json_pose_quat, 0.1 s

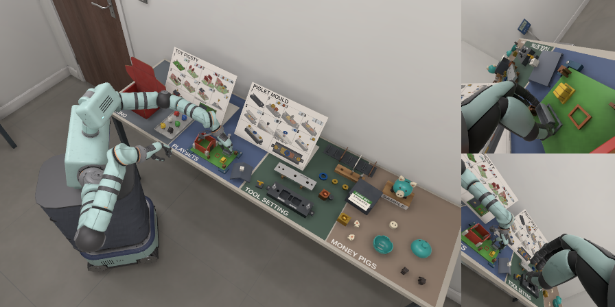R 401 -204 332, 42 5 -91, 77 51 38, 13, tips 12 26 105, 18 52 105, 3 53 105. L 692 10 32, 12 2 -99, -68 73 -6, 22, tips 13 -16 105, 13 -63 106, 5 -38 52. Base. Camera 490 -1040 1420, 12 59 -80, 98 -18 2
{"right": {"position": [0.401, -0.204, 0.332], "rotation": [0.174, 0.480, 0.850, 0.127], "gripper": 0.013, "thumb": [0.012, 0.026, 0.105], "index": [0.018, 0.052, 0.105], "middle": [0.003, 0.053, 0.105]}, "left": {"position": [0.692, 0.010, 0.032], "rotation": [0.059, -0.369, 0.928, -0.010], "gripper": 0.022, "thumb": [0.013, -0.016, 0.105], "index": [0.013, -0.063, 0.106], "middle": [0.005, -0.038, 0.052]}, "base": [0.000, 0.000, 0.000]}

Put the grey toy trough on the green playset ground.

{"right": {"position": [0.401, -0.203, 0.332], "rotation": [0.175, 0.480, 0.850, 0.127], "gripper": 0.014, "thumb": [0.013, 0.026, 0.105], "index": [0.018, 0.053, 0.105]}, "left": {"position": [0.691, 0.011, 0.031], "rotation": [0.037, -0.369, 0.929, -0.006], "gripper": 0.007, "thumb": [0.014, -0.029, 0.102], "index": [0.014, -0.049, 0.103]}}
